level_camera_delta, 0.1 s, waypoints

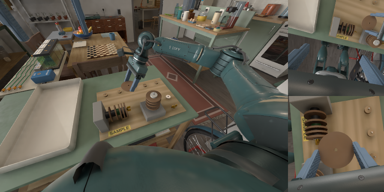R -73 320 385, -41 89 -20, -45 0 89, 69. L -196 60 254, 0 100 0, 93 0 37, 110. Base. Head -22 46. Camera 484, 0 73 69, 100 0 0

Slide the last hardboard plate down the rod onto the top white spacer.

R573484470500480500494 L500500500 B500500500 E500500
